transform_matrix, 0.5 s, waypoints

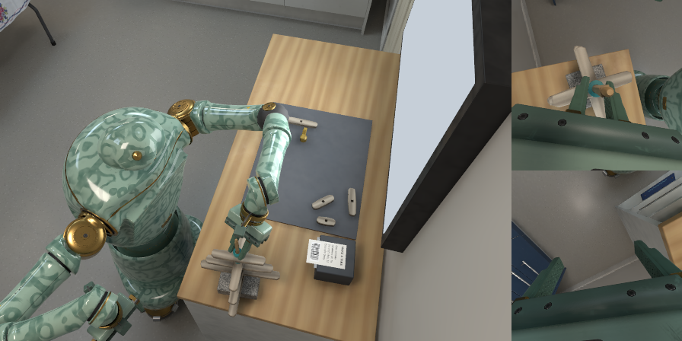R 338 -366 121, 0 0 -100, 9 100 0, 110. L 515 -70 215, -9 -50 -86, -98 18 0, 24. Base. Camera 770 -401 1239, -28 47 -84, 87 49 -1
right matrix: -0.996 0.090 -0.001 0.338 0.090 0.996 0.001 -0.366 0.001 0.001 -1.000 0.121; gripper: 0.110
left matrix: -0.153 -0.984 -0.092 0.515 -0.846 0.179 -0.502 -0.070 0.510 0.001 -0.860 0.215; gripper: 0.024
base: 0.000 0.000 0.000

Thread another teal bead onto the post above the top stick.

right matrix: -0.996 0.090 0.000 0.338 0.090 0.996 0.000 -0.367 0.000 0.000 -1.000 0.121
left matrix: -0.154 -0.984 -0.092 0.515 -0.845 0.179 -0.505 -0.069 0.513 0.000 -0.858 0.193; gripper: 0.000
